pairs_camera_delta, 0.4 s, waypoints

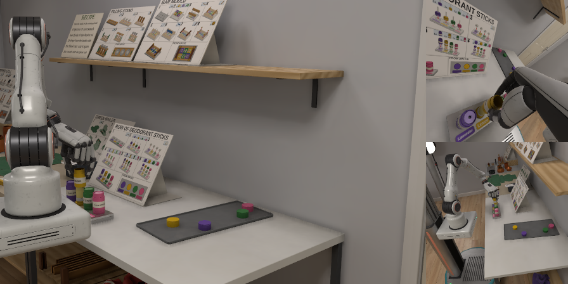R -497 112 1944, 2 98 18, 99 0 -13, 20, tips 22 38 176, 22 95 178, 9 64 89, -15 61 79, -31 60 72. Base. Camera 626, 1 -98 -19

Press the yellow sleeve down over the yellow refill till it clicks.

position x=+0 y=+42 z=+8 rotation rx=+0.2 ry=-0.2 rz=+0.2 grip=-15 thumb thumb_x=+3 thumb_y=+35 thumb_z=-11 index index_x=+5 index_y=-34 index_z=-11 middle middle_x=+0 middle_y=-1 middle_z=+0 ring ring_x=+0 ring_y=+1 ring_z=+0 little little_x=+1 little_y=-1 little_z=+1 | base forward=+0 left=+0 turn_left=+0.0
